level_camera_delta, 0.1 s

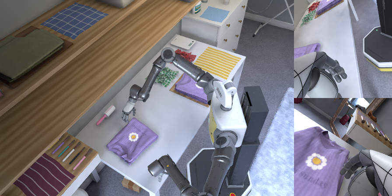R -240 1581 1210, 1 100 0, -67 0 -74, 59, tips 12 13 134, 25 88 135, 6 88 136, -12 88 131. L -26 1591 739, -4 98 -21, -17 -21 -96, 48, tips 13 -18 134, 25 -83 136, 6 -83 135, -11 -84 131. Base. Camera 1685, -5 75 66, 100 7 0

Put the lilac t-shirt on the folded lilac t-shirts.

R499499502499500501501t500500500i500500500m500500500r500500500 L500499501500500500499t500500499i500500500m500500500r500500501 B500500500
